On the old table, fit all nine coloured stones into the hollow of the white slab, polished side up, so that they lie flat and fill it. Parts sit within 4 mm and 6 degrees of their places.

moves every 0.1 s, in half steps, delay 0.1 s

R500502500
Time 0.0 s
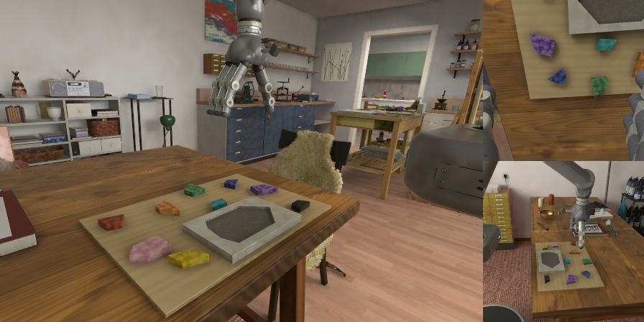C515 R503509429500600500423500436152t500408676i530590678m500590678r470590678e570397371

Ri500503499r500503499
Ri500513494r500513494
Ri500520490r500520490
Ri500528483r500528483
Ri500522485r500522485
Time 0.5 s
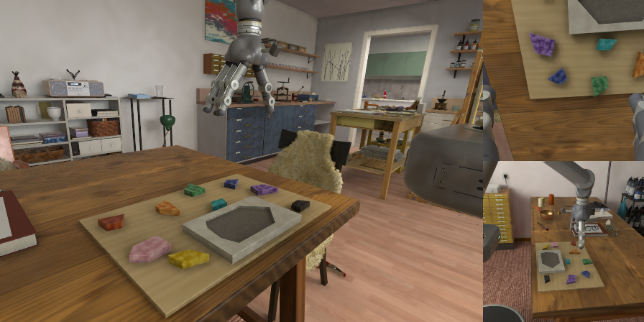C515 R503509429500600500423500436152t500407676i530615665m500590678r470615665e570397371

Ri500512491r500512491
Ri500506494r500506494
hold
Rt500501500m500499500
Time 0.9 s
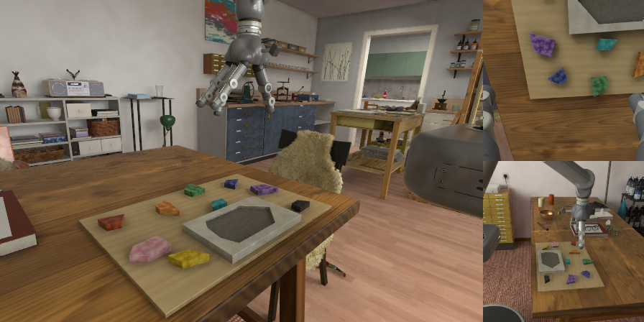C515 R503509429500600500423500436152t500407676i530620661m500590678r470620661e570397371

R499502494500510500500t500509500m500491500
R495502485499524502500t500512500m500488500
R491508470499544502500t500511500m500489500
R487516458499564502500t500509499m500490499
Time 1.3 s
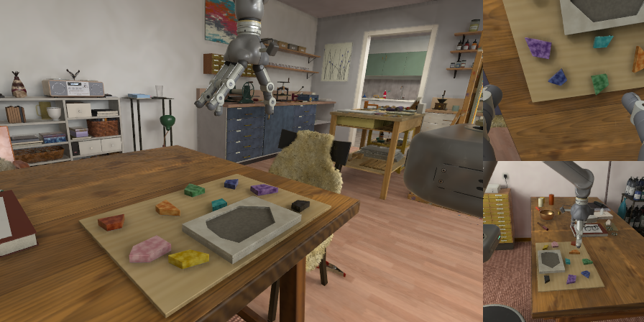C515 R502509425499600499412499452137t500418676i530619662m500578679r470619662e570396369

R484536451501574503500t500508499m500489499
R483564449499576504500t500507499m500489499
R487574458499566504500t500506500m500488500
R491572470499548502500t500507500m500487500
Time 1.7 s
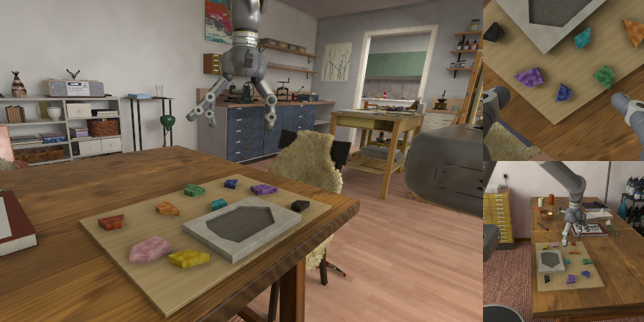C515 R499523414497600500401497510113t500427676i530619662m500563678r470619662e565397366

R495548482499528502500t500508500m500487500
R498522492t500509500m500488500
Rt500509500m500488497
Rt500509500m500488492
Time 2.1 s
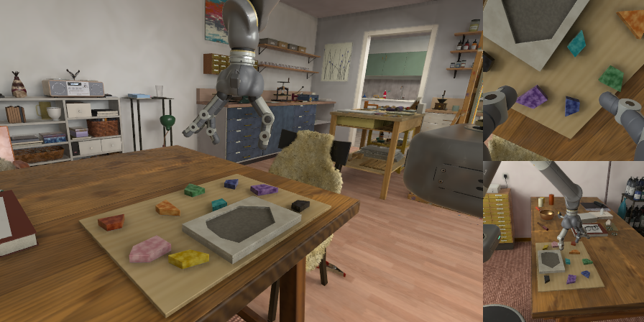C515 R498527413496600500402496518088t500436676i530619662m500547676r470619662e563398366

Rt500509500m500487487
Rt500510500m500487486
Rt500510500m500490490
Rt500510498m500497495
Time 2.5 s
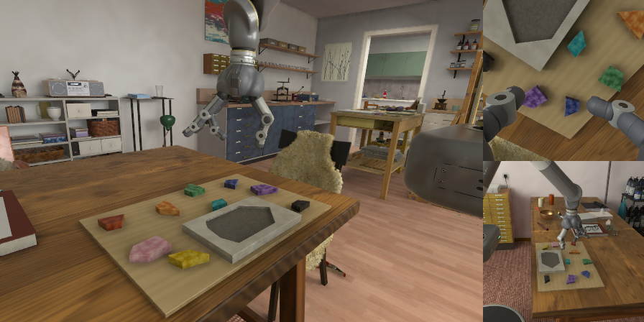C515 R498527413496600500402496518064t500445676i530619662m500533662r470619662e563398366

Rt500511491m500498498
Rt500512487
Rt500512484
Rt500510492m500499500
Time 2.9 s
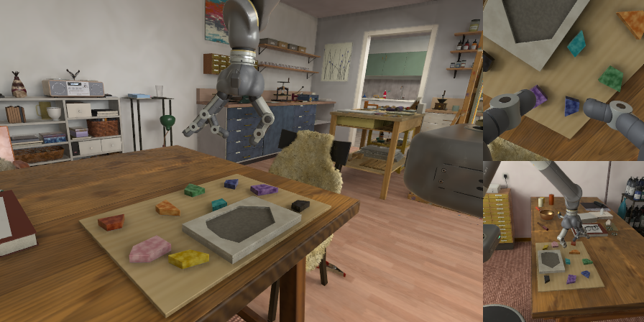C515 R498527413496600500402496518046t500462662i530619662m500531660r470619662e563398366

Rt500501502i500503497m500495499r500503497
Rt500495504i500506495m500499500r500506495
Rt500500498
Rt500503495
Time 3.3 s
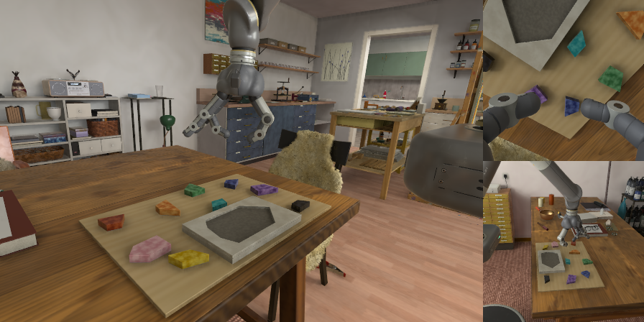C515 R498527413496600500402496518044t500462663i530622660m500529660r470622660e563398366

R499512509t500505495
R497524522t500500499i500501499r500501499
R495540537t500501500i500498502m500497499r500498502
R493554551t500500499i500500499m500502500r500500499
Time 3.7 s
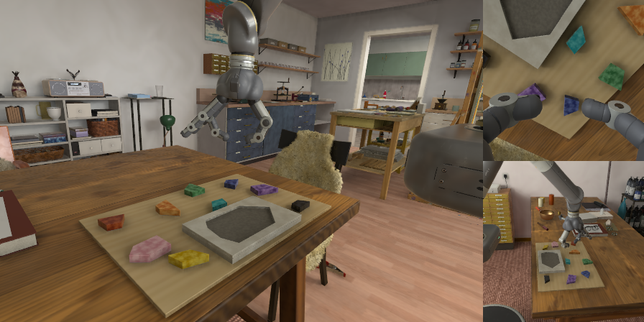C515 R497532417496600500402496518041t500465659i530624657m500529660r470624657e560401370

R491566561502500501500t500502498i500499501m500499499r500499501
R491572568t500504498i500496504m500498499r500496504
R493574569502498501500t500502500i500504496m500501501r500504496
R491572568i500503497r500503497
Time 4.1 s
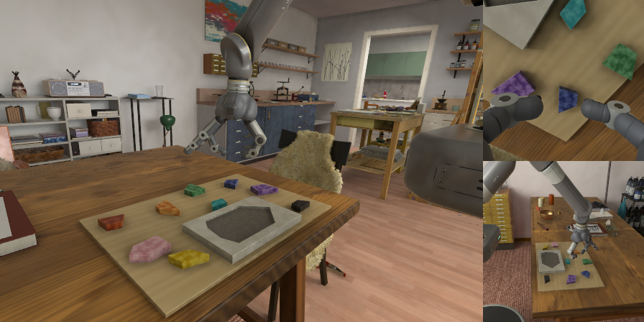C515 R495549434497600500401497517038t500467657i530622659m500529660r470622659e552412383

R492568564m500502501
R493560555
R496546531
R498532511
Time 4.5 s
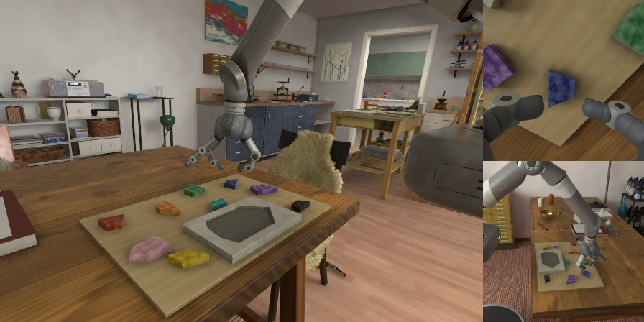C515 R494560443496600500401496517040t500467658i530624657m500530660r470624657e547424393

R500516500
hold
hold
R501518498
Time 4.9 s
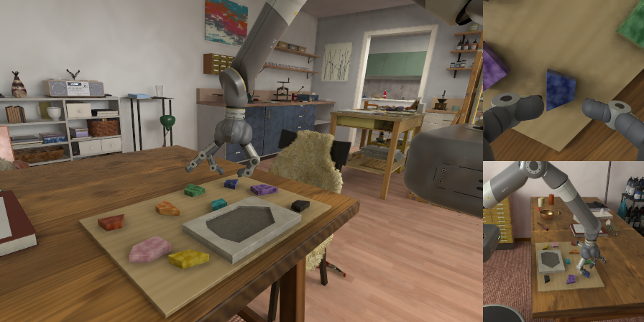C515 R494562443496600501402496517040t500467658i530624657m500530660r470624657e547424393

R502534497
R502532497
R500520500
hold
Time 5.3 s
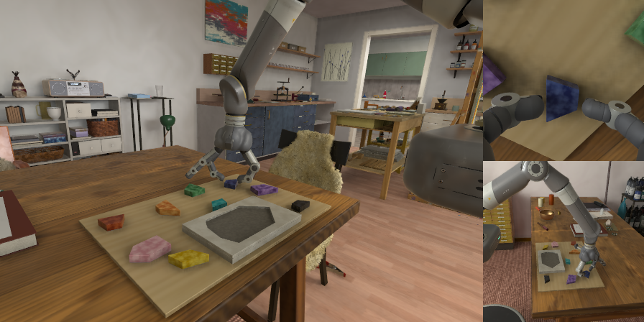C515 R494567443496600501402496517040t500467658i530624657m500530660r470624657e545428395

R500504500
hold
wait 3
R500504500
hold
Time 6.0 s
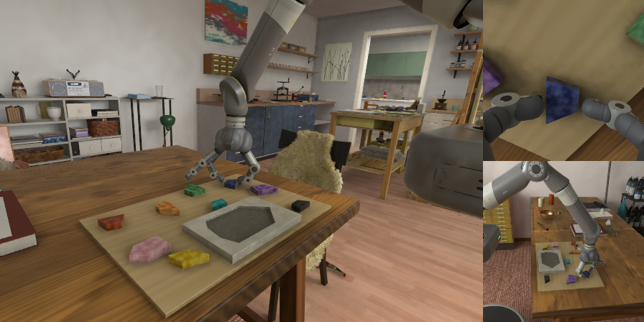C515 R494568443496600501402496517040t500467658i530624657m500530660r470624657e545428395

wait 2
Rt500506500m500495500
R500504500
Rm500495500
Rt500500501m500495500
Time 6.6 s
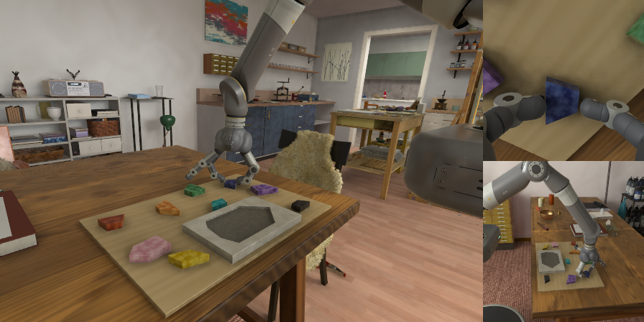C515 R494568443496600501402496517031t500472658i530624657m500526660r470624657e545428395

Rt500498500m500498500
Rt500500499i500496504m500496498r500496504
Rt500502498i500493506m500496497r500493506
Rt500504499i500493506m500495498r500493506
Ri500492506r500492506
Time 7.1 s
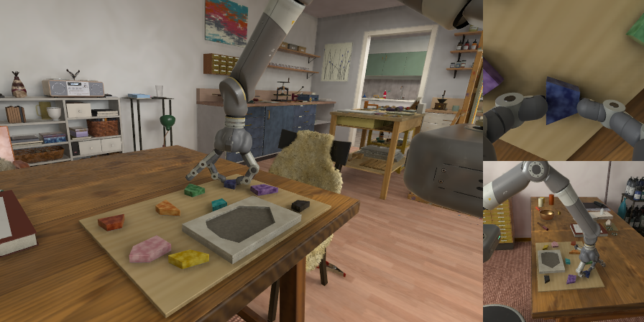C515 R494568443496600501402496517030t500471657i530619662m500524659r470619662e545428395

Ri500492506r500492506
R500496500i500492506r500492506
R501488498i500492505r500492505
R503474492500502500500i500494504m500495499r500494504
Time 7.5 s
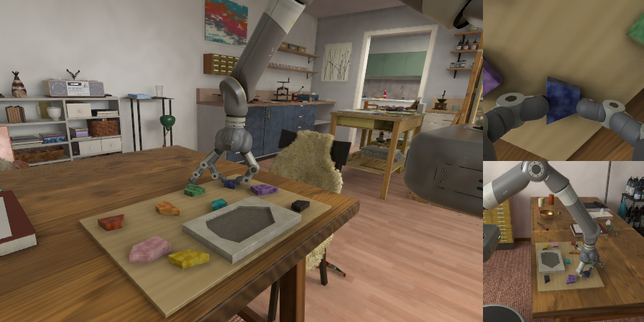C515 R494567443496600501402496517029t500472658i530611668m500524660r470611668e546427395

R504462479500504500500
R512460438500514500500t500503498i500495503r500495503
R519468398500524500500t500504498i500497502m500495498r500497502
R521482380498528499500
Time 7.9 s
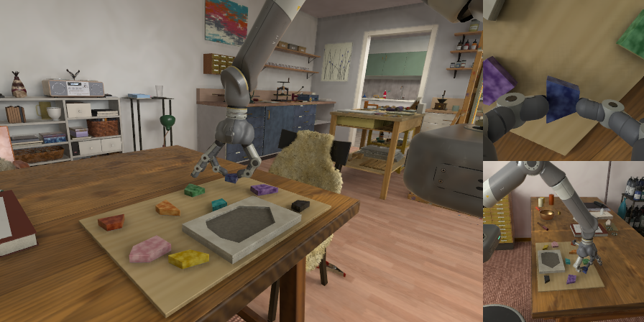C515 R496559433496600501403495525028t500472658i530605672m500524660r470605672e548416385

R522496378498530499500
R523504381499530497500
R522502378499528497500
R522502378500528500500
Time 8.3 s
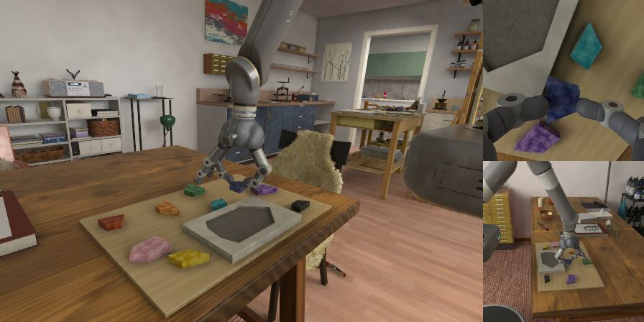C515 R501558406497600502411496546028t500472658i530604672m500524660r470604672e548407368

R521504383500528500500
R519504391498524499500
R517506404498522499500
R514510428498516499500
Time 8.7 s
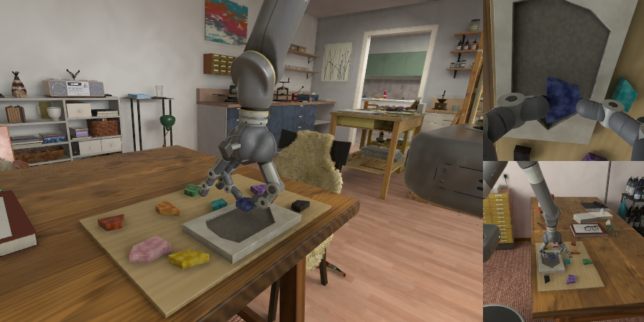C515 R506558378497600503424495565028t500472658i530604672m500524660r470604672e548403353

R509510453498510499500
R504506476498506499500
hold
hold
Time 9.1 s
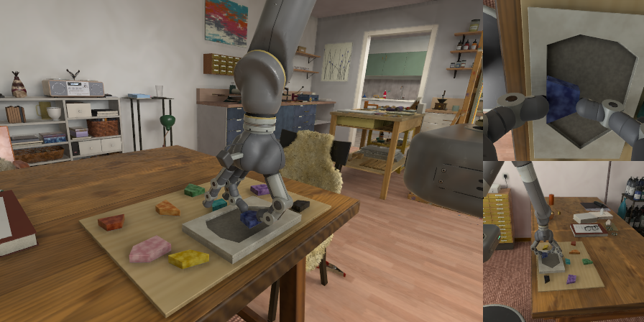C515 R507559371498600503428496569028t500472658i530604672m500524660r470604672e547403349

hold
R502506501t500503499i500501499r500501499
R502510501i500502498m500496498r500502498
R502514501t500502499i500503498r500503498
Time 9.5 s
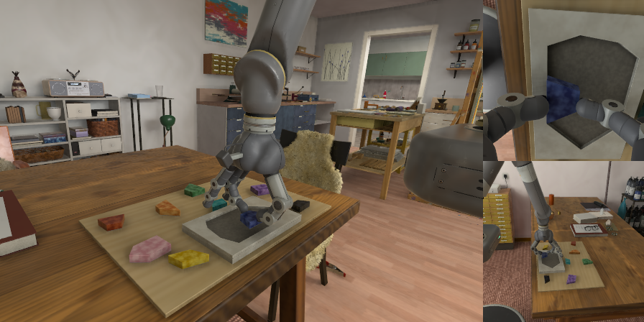C515 R507560372498600503427496569028t500472658i530604672m500524660r470604672e547403350

R500518500i500503498r500503498
R500518500i500504498r500504498
R500518500i500504497r500504497
R500514500i500504497m500497499r500504497
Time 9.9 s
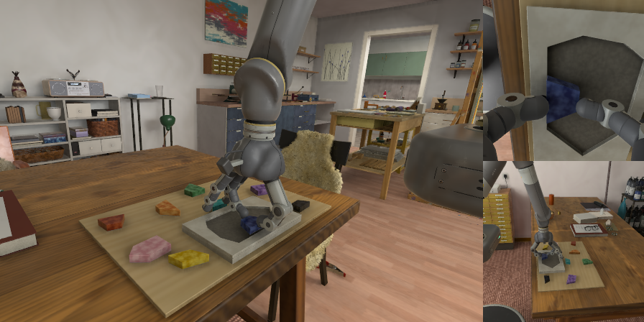C515 R507564372498600503427497569028t500472658i530609669m500524660r470609669e544405351

R501510498i500503498r500503498
Ri500503498r500503498
hold
Ri500502499r500502499
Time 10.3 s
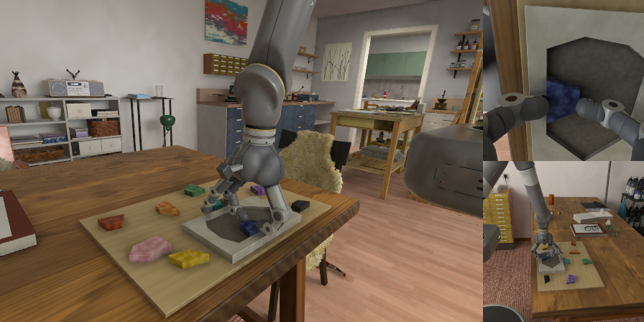C515 R507565371498600503427496569028t500472658i530614666m500524660r470614666e543406352

hold
Rt500501500m500498499
R502504501i500499501m500499500r500499501
Rt500499500i500498501m500501500r500498501
Rt500498500m500502500
R500500500
R500490500t500498500m500502500
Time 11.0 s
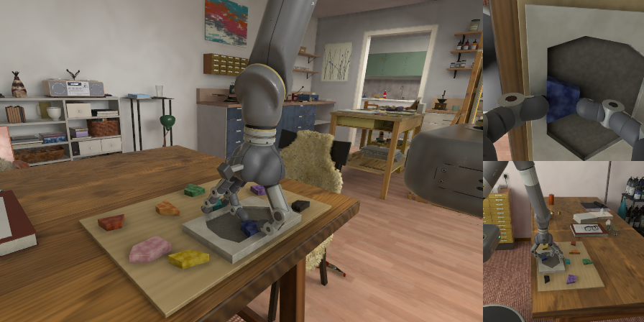C515 R508564372498600503427496569031t500471658i530612667m500525660r470612667e543406352

R500478500500502500500t500499500i500505496m500502500r500505496
R497476505502516501500t500501500i500509493r500509493
R492480512502532501500t500501500i500510492r500510492
R488490518502552501500i500508494r500508494
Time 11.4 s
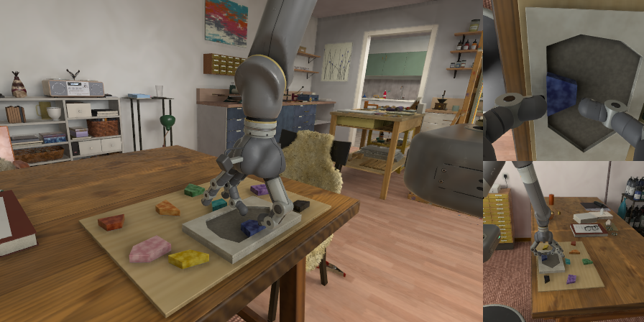C515 R507559373497600504437495577033t500471658i530619661m500527661r470619661e546403349

R485498523502572501500i500505496r500505496e487504465
R481502528502588501500e477512459
R476504532504596501500
R477504535504598501500i500502498r500502498
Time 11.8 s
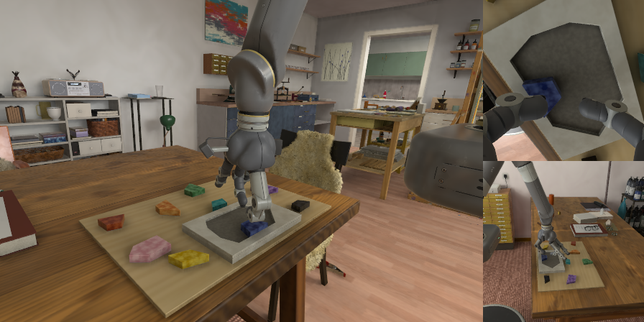C515 R503559379500600506497494600033t500471658i530622659m500527661r470622659e540406341

R478502534504598501500
R478502534504600498500
R478502534504600498500
R477504535504600498500
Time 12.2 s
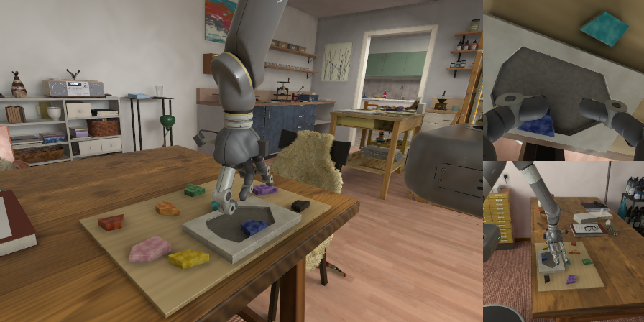C515 R499559386506600506560491579033t500471658i530622659m500527661r470622659e531415332

R479504536504598498500
R479504536502598497500
R477502535501600496500
R479502536499600497500
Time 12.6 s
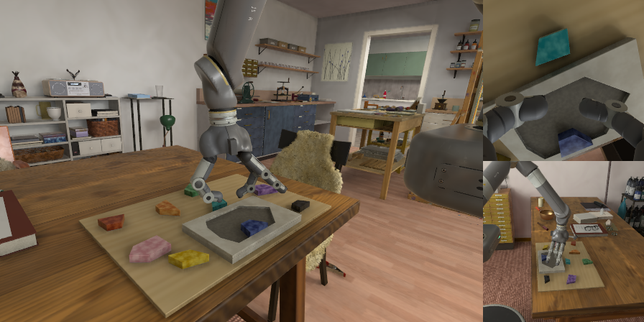C515 R493559394512599500599488504033t500471658i530622659m500527661r470622659e521427329

R480504537499598497500
R483510534499590497500
R483518530499578497500
R489522521500558500500
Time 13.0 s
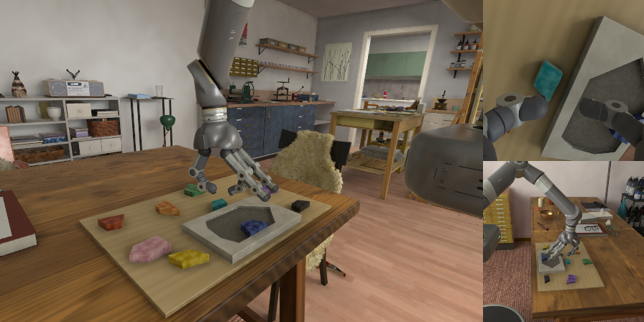C515 R489560401512599492582485445033t500471658i530622659m500527661r470622659e514439332

R493522514500540500500
R497512508500520500500
hold
hold
